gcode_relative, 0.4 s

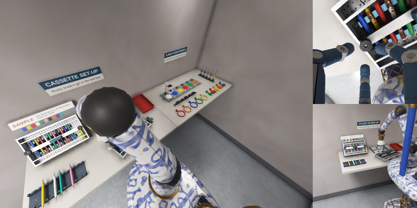R 403 131 108, 0 0 -100, -73 -68 0, 40, tips 0 -28 147, 24 14 147, -24 14 147. Base. Camera 3 99 733, 55 -45 -71, -64 -77 0

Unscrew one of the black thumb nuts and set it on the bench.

G91 G1 X-4.4 Y-0.8 Z-28.1 A0.0 B-0.7 C0.0 S40.2
